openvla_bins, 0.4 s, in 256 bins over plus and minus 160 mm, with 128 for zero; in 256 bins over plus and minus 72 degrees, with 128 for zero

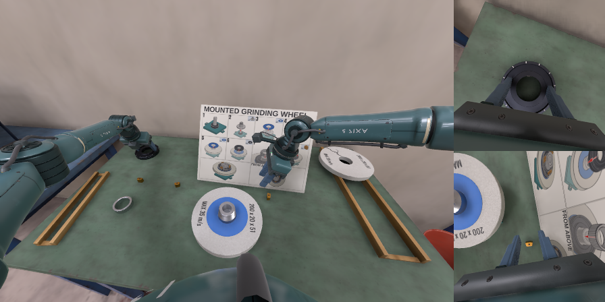R 124 92 526, -29 72 63, 13 -63 77, 36. L -399 -13 765, -1 44 90, 100 1 0, 70. Base. Camera 494, 0 -78 -62

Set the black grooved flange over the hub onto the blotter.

128 128 128 128 128 128 83 133 118 114 127 130 130 134 128 128 128
